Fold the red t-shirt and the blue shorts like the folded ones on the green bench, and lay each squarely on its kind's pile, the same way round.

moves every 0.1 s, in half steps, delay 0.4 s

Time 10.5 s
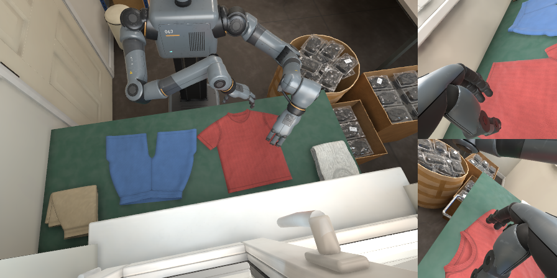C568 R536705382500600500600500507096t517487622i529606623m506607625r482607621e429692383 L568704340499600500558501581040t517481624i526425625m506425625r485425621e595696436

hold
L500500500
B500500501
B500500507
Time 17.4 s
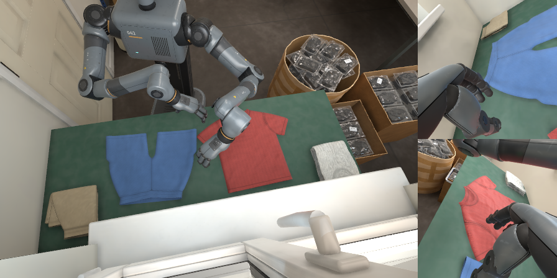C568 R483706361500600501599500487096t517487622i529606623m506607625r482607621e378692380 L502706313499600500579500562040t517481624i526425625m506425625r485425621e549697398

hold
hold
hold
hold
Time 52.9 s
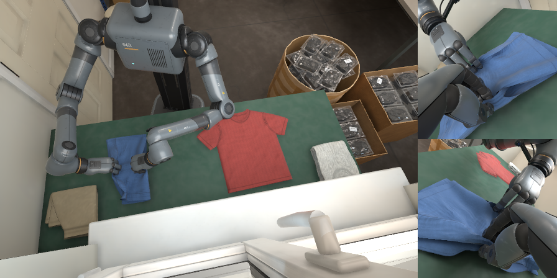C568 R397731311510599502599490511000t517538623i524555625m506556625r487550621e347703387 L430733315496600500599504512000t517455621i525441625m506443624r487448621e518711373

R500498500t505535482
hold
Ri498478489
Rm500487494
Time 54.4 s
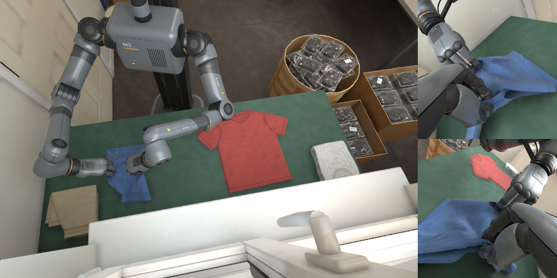C568 R398716304507600501599493511000t517538623i524554625m506555625r487549621e351693379 L432717309496600500599504511000t517454621i525441625m506443625r487448621e515703366

R521456474499498506500 L521458474500498496500
R525460474497500506500 L527460475
R526464477498500504500 L526464479498498498500
R522472480500498504500 L522472484
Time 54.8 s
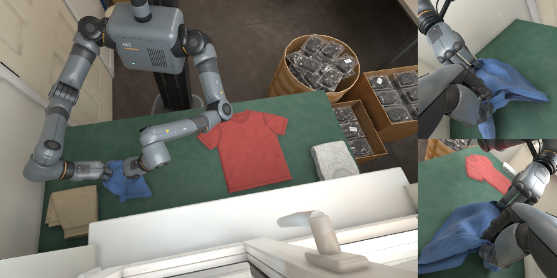C568 R400706299504600500599496511000t517538623i524554625m506555625r487549621e357683373 L434707303497600500599503511000t517454621i525441625m506443625r487448621e513696362

R513482487 L515482489500500498500
R505492494498500502500 L507492495
hold
hold
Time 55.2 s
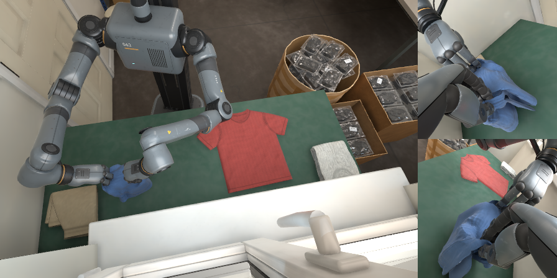C568 R406698293501600500599499512000t517538623i524554625m506555625r487549621e366674369 L439699298499600500599501512000t517454621i525441625m506443625r487448621e513690359

hold
L502500500
hold
hold
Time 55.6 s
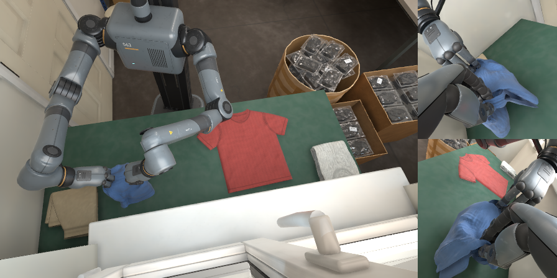C568 R407696292500600499599500513000t517538623i524554625m506555625r487549621e367672368 L440697296500600500599500512000t517454621i525441625m506443625r487448621e513689359

hold
hold
hold
hold
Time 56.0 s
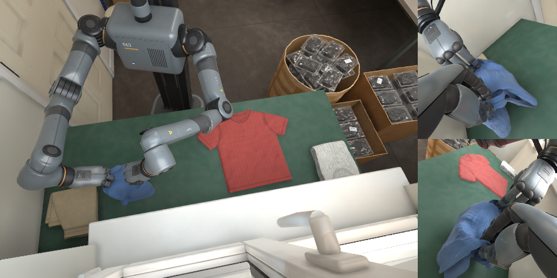C568 R407696292500600499599500513000t517538623i524554625m506555625r487549621e367672368 L441697296500600500599500512000t517454621i525441625m506443625r487448621e513689359

hold
hold
hold
hold
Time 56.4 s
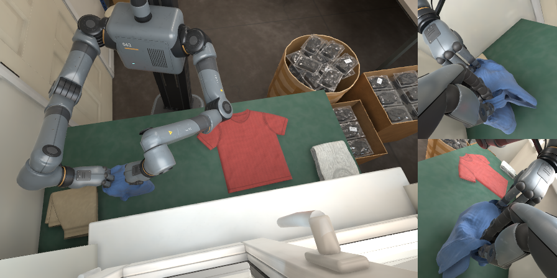C568 R407696292500600499599500513000t517538623i524554625m506555625r487549621e367672368 L441697296500600500599500512000t517454621i525441625m506443625r487448621e513689359

hold
hold
hold
hold
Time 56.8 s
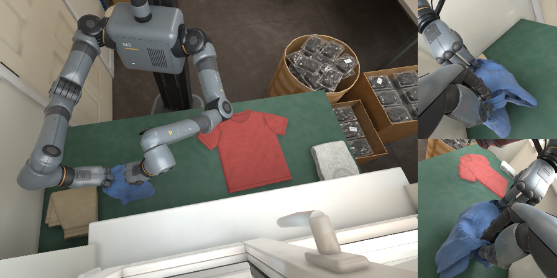C568 R407696292500600499599500513000t517538623i524554625m506555625r487549621e367672368 L441697296500600500599500512000t517454621i525441625m506443625r487448621e513689359

hold
hold
hold
hold
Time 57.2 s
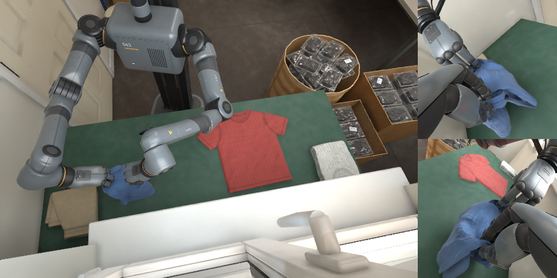C568 R407696292500600499599500513000t517538623i524554625m506555625r487549621e367672368 L441697296500600500599500512000t517454621i525441625m506443625r487448621e513689359

hold
R500498500496500500500 L500498498494498499500
R500498498492500499500 L500498496486498497500
R500500496490500499500r500499500 L500500496480500496500
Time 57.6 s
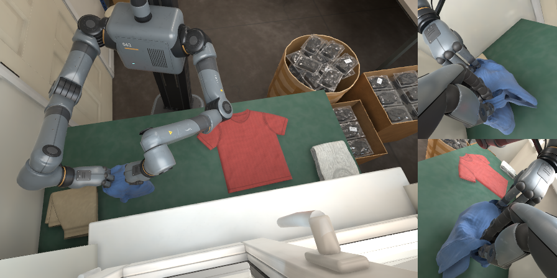C568 R407696292500600499599500513000t517538623i524554625m506555625r487549621e367672368 L441697296500600500599500512000t517454621i525441625m506443625r487448621e513689359

R500498496488500499500 L500500496474500497500
R498500496486500499500 L500498496472500497500
R498500496484500496500 L502500496472500495500
R500500498484500496500 L500500498472500495500
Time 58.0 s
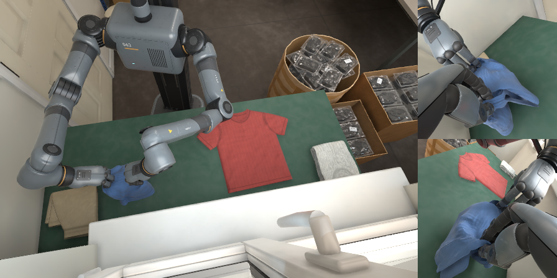C568 R407696291500600496599500513000t517538623i524554625m506555625r487549621e365674369 L441697295501600493599500513000t517454621i525441625m506443625r487448621e514690360

R500500500486500499500 L500500500472498497500
R498500500486500499500 L500500502472498497500
R500500502484500498500 L500504502474500495500
R500506504484500498500 L500506504474500495500
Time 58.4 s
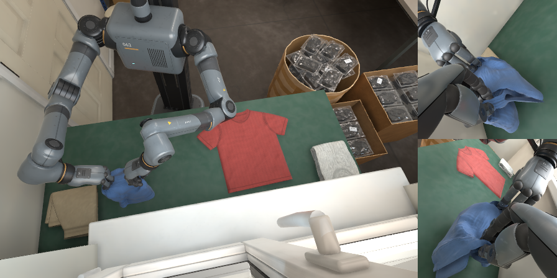C568 R407696290502599485599500513000t517538623i524554625m506555625r487549622e361679371 L441697294504596473599500513000t517454621i525441625m506443625r487448621e518693363

R498510504484500498500e474522518 L500508504472500497500
R498512502484500496500 L500512504472500497500
R500512502484500496500 L500514504474500495500
R500512502488500499500 L500512504480500496500
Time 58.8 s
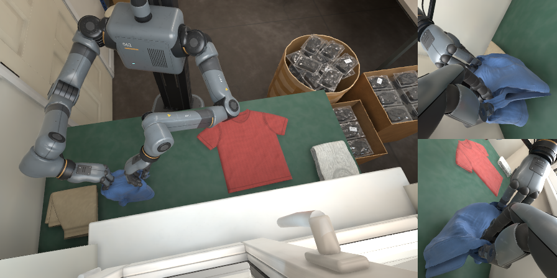C568 R407696290503596473599500513000t517538623i524554625m506555625r487548622e357684374 L441698293506589454599500513000t517454621i525441625m506443625r487448621e522696366

R500508502492500499500 L498508502486500499500
L500504500492500499500
hold
hold
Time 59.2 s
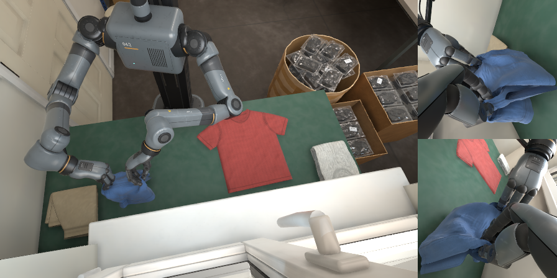C568 R407699290505592462599500512000t517538623i524554625m506555625r487548622e352689377 L441700293509578437599500513000t517454621i525441625m506443625r487448621e526700370

hold
hold
hold
hold
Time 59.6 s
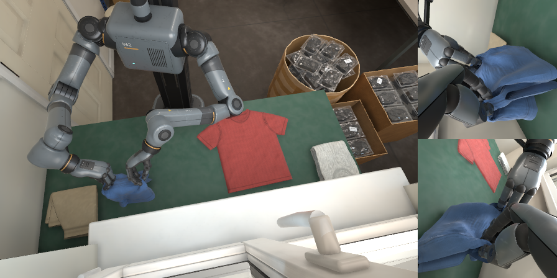C568 R407700290505592460599500512000t517538623i524554625m506555625r487548622e352690378 L440700293509574434599500513000t517454621i525441625m506443625r487448621e526701371

hold
hold
hold
hold
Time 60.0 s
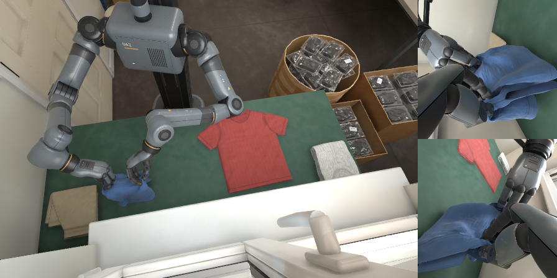C568 R407700290505592460599500512000t517538623i524554625m506555625r487548622e352690378 L440701293509574434599500513000t517454621i525441625m506443625r487448621e526701371

hold
hold
hold
hold
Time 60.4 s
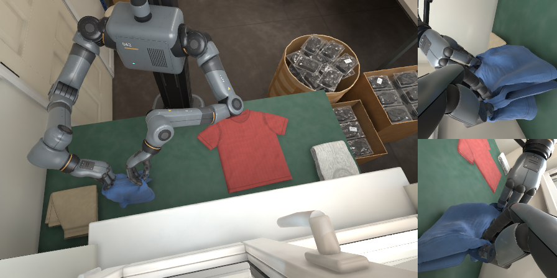C568 R407700290505592460599500512000t517538623i524554625m506555625r487548622e352690378 L440701293509574434599500513000t517454621i525441625m506443625r487448621e526701371

hold
hold
hold
hold
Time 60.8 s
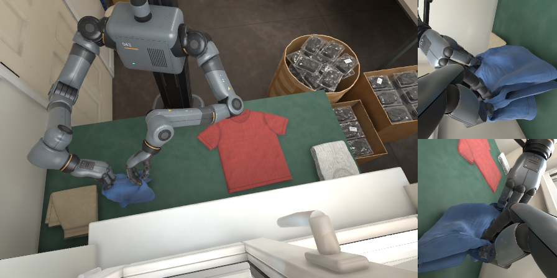C568 R407700290505592460599500512000t517538623i524554625m506555625r487548622e352690378 L440700293509574434599500513000t517454621i525441625m506443625r487448621e526701371

R499506508498498500500 L499506508
R498514516494498499500 L498514516
R496520524492500499500 L498520524
R495522530492500499500 L497520530
R497522532494500499500 L497520532
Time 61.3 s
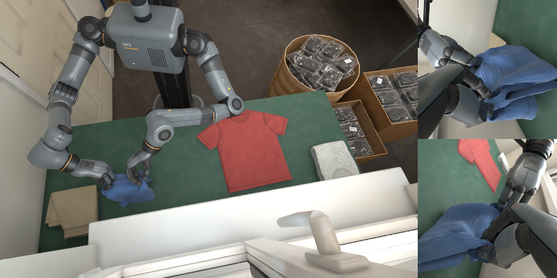C568 R407700290505592460599500512000t517538623i524554625m506555625r487548622e351690378 L440701293509574434599500513000t517454621i525441625m506443625r487448621e526702372

R497520534494500499500 L497520534
R497520534494498499500 L497520534
R496520536496498500500 L496518536
R496518536496500500500 L496518536
